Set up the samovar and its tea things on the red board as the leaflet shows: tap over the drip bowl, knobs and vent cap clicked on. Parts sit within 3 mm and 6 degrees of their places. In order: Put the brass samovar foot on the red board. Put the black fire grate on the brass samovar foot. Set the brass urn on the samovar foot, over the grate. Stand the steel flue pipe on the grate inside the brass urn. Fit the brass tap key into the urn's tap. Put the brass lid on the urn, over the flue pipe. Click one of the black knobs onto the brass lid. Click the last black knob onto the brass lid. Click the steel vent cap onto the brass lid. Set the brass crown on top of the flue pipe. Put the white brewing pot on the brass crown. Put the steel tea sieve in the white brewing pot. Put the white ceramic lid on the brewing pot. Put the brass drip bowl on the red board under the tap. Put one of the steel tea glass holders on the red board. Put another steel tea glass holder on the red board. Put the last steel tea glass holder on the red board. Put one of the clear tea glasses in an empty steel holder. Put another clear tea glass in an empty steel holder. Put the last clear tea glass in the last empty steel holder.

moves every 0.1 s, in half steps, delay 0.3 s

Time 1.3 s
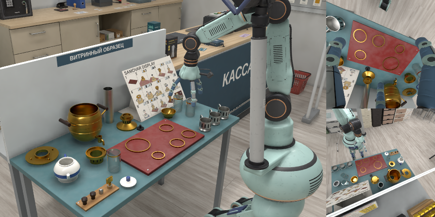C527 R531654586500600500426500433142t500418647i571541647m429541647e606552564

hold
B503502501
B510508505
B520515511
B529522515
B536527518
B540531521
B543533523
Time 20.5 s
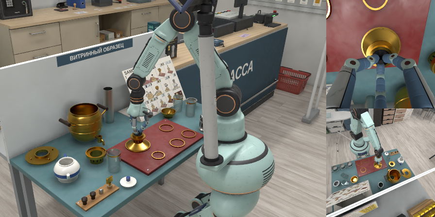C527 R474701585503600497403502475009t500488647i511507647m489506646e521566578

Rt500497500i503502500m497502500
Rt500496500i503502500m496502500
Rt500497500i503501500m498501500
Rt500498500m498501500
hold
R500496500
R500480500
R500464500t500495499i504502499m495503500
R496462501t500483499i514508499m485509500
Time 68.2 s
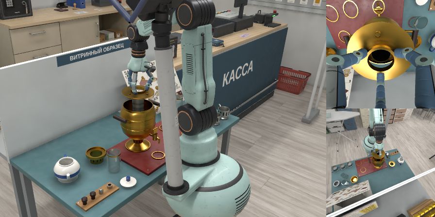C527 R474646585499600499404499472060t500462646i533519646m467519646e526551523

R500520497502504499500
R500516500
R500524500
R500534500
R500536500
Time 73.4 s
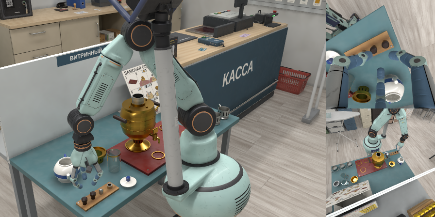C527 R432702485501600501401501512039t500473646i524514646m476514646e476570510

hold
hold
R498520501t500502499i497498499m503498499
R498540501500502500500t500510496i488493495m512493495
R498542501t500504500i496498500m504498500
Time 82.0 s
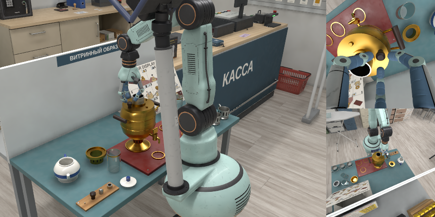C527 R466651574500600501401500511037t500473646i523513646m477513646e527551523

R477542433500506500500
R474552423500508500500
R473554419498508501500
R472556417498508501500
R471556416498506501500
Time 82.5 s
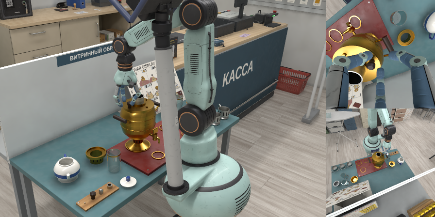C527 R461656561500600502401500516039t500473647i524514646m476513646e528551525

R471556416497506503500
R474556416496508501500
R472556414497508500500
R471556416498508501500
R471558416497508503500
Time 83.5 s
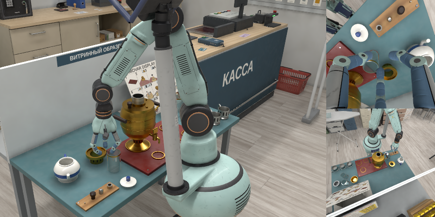C527 R445687515500600501405500530039t500473647i524514646m476513646e497558524

R479550435498506501500
R484544451
R490540472498502501500
R496534488
R497520497
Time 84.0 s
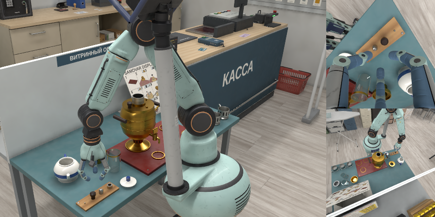C527 R438702494501600501407500536039t500473647i524514646m476513646e480567514

hold
hold
hold
R503520500t500503499i497498499m503499499
R503538500497500500500t500510497i489493496m512494496
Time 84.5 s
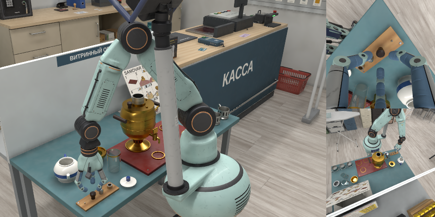C527 R437708492500600500407500537039t500473647i524514646m476513646e477570513

R500540500t500505500i497498500m503498500
R500532500t500503501i499499501m501499501
R502520499t500501501i500500502m500500502
Rt500504500i498499501m502499501
Ri497499501m503498501
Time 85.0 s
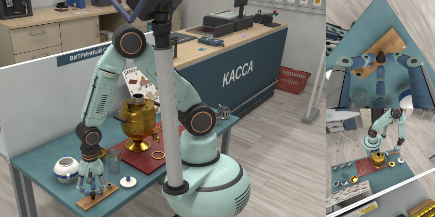C527 R438716492500600499407501537026t500479646i518510645m481510645e471575512

Rt500504500i496498500m504498500
Rt500504501i496498500m504498500
Rt500500501i498499499m502499499
Rt500509495i486492492m514492492
R498498501t500519488i475486483m525486483
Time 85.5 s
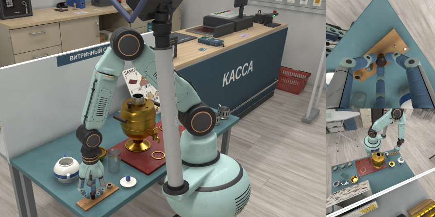C527 R438717492500600499407501537020t500483647i516509647m484509647e470575511

R498484501t500525484i469482476m531482476
R500468500t500523485i470483477m530483477
R501462502
R502462506500502500500t500522486
R508464519500504500500
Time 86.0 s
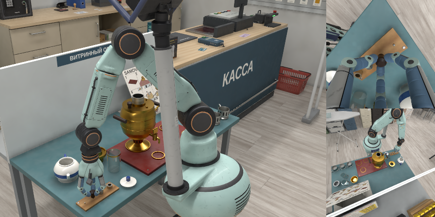C527 R437713492500600499407501537016t500485645i514508646m486508646e473573512

R515464534502508499500
R523454551502514499500
R528442564500516500500
R532434572500518500500
R532432575502518499500
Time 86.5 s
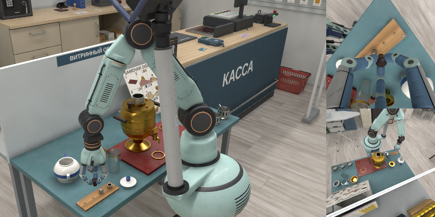C527 R441702499500600499410500543016t500486645i514508646m486508646e483565518

R532432575502518499500
R532434572502518499500
R532434575502518499500
R532434575500518497500
R530434573500520497500
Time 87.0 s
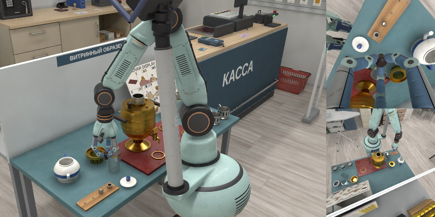C527 R450683519499600499418500558016t500486645i514508646m486508646e508555527

R532432575502520499500
R532432575503518497500
R532432575503518497500
R530432576502520499500
R530434576502520499500
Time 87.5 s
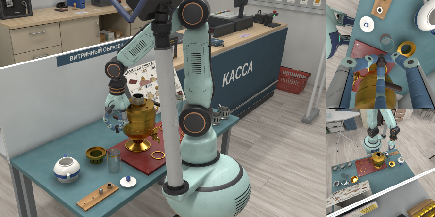C527 R459664540500600498430501571016t500486645i514508646m486508646e529551526

R533438579502520496500
R534444581502520496500
R536456589503522497500
R538468592502522499500
R541480596502522499500
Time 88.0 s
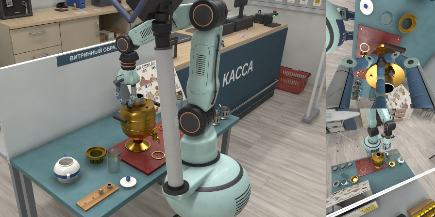C527 R468647561500600498444502583016t500486645i514508646m486508646e536551518

R539492597503524497500
R536504586502522496500
R533514579502520496500
R526534561502514499500
R518552542502510499500
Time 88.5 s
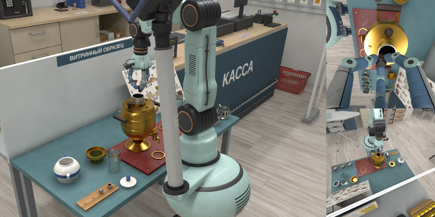C527 R479642585500600498463502593016t500486645i514508646m486508646e528551520

R509552521
R502540509503502500500
R500522503
R500508500
hold
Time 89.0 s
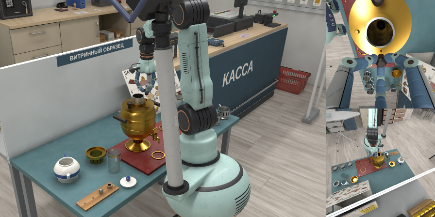C527 R483653595500600498471502596016t500486645i514508646m486508646e522552528

hold
R500504497504500499500
R501508494506500501500
R501510494504500502500
R500512500
R500512500
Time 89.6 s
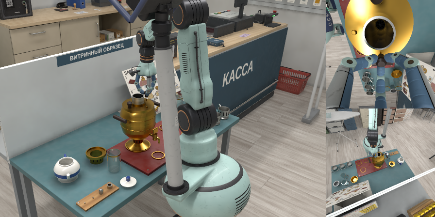C527 R483655595500600501471499596016t500486645i514508646m486508646e522552527

R500512500
R500514500
R500514500
R500514500
R500518500
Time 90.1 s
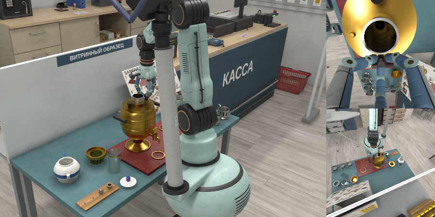C527 R483658595500600502471498596016t500486645i514508646m486508646e521552528

Rt500522487i471483478m529482478
hold
R500508500
R500502500
R500496500
R500492500
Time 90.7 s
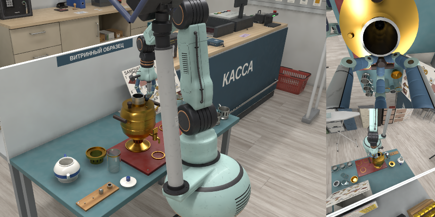C527 R483659595499600502471498596015t500486645i514508645m486508645e521552528

R500492500
hold
hold
R500504500
R500508500t500518491i477487485m524487485
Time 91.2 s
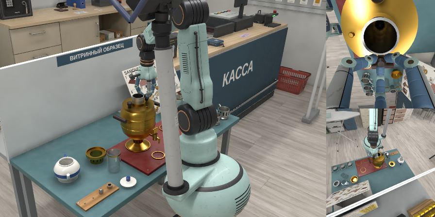C527 R483658595500600502471498596016t500485645i514508645m486508645e522552528

Rt500506497i492495496m509495496
Rt500499500i501500500m499500500
Rt500497500i502501500m498501500
Ri502501500
hold
Rt500499500m499500500
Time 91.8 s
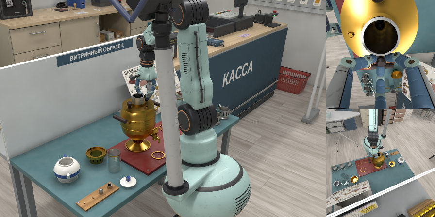C527 R483659595500600502471498596021t500482645i516509646m483509646e521552528

hold
R500496500t500498500i502501500m498501500
R499478498t500497500m498502500
R499460498t500496501i503502500m497502500
R500452497t500496501i503502500m497502500
R498454494t500497501i502502501
R491470479i502501501
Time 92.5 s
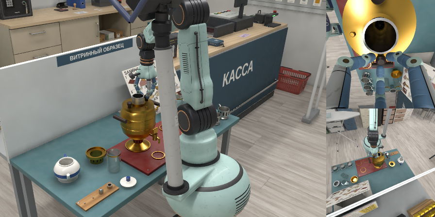C527 R483654595500600502471498596028t500479646i519511646m481511646e523552526

R484488461499500498500
R475496440t500499500
R469500423
R464504411
R461508406
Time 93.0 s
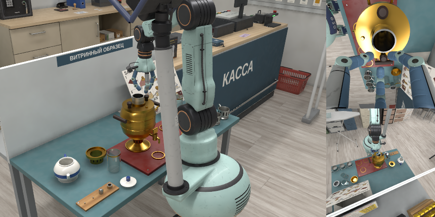C527 R480647586500600502471498596033t500476646i521512647m479512646e528551520

R461516406
R461524403
R462530408497500503500
R462538408
R463542409496500501500
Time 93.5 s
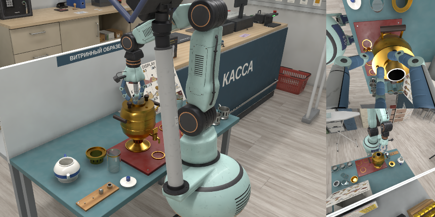C527 R469651560501600503471498596034t500475646i522512647m479512646e537551519

R463542409
R463544409
R462544408
R463542409
R463544409
